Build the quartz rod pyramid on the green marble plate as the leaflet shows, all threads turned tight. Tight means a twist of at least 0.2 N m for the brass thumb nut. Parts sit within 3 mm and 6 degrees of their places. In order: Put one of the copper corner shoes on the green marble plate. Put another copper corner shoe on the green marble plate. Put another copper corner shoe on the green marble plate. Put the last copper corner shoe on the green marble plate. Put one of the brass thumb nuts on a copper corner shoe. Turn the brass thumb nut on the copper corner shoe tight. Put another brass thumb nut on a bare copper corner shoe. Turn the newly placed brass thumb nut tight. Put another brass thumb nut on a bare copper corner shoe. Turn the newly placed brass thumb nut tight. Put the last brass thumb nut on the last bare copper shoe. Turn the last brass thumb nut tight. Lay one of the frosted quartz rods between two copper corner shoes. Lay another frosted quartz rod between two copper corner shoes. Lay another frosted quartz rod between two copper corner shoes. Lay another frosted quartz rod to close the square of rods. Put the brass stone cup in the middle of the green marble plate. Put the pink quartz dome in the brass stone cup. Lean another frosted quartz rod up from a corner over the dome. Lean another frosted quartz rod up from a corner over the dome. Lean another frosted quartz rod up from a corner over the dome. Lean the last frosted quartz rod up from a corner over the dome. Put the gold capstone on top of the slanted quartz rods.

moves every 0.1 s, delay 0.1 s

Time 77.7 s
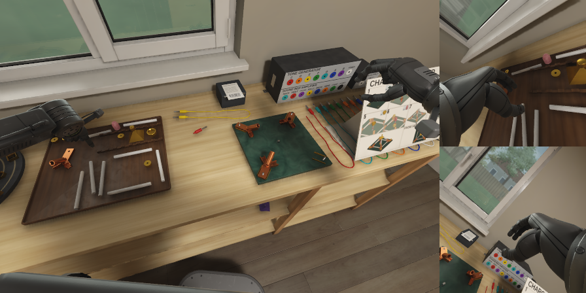C553 R582569340477577560473436572028t513519605i520559605m505560605r492534555l482533550e632556230 L385631352502600502585500447037t512485604i520436606m505435605r492466555l482467550e380564270 E504552

L430521503498460501500
L437524502498462501500e521514534
L445526502499467501500
L458525501499475501500
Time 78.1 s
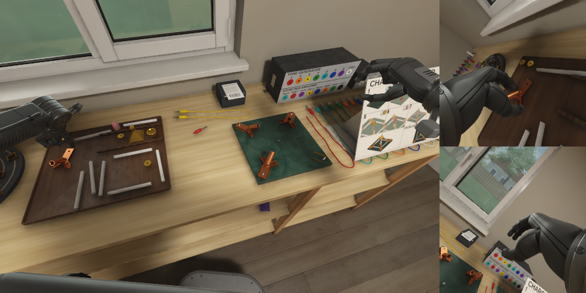C553 R582569340477577560473436572028t513519605i520559605m505560605r492534555l482533550e632555230 L366636353501600500598499482037t512485604i520436606m505435605r492466555l482467550e384567276 E504552

L470524501500484501500
L483520500
L491516500
hold
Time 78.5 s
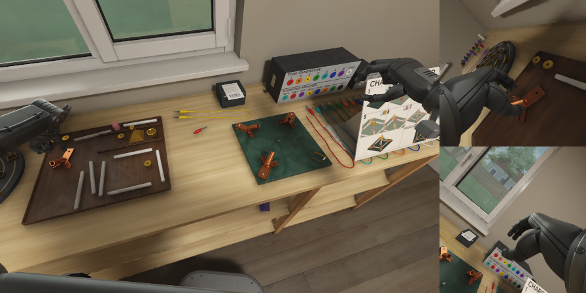C553 R582569339477577560473436572028t513519605i520559605m505560605r492534555l482533550e632555230 L354644353500600500600500504037t512485604i520436606m505435605r492466555l482467550e390572283 E504552

L499505499
hold
L501500499
hold
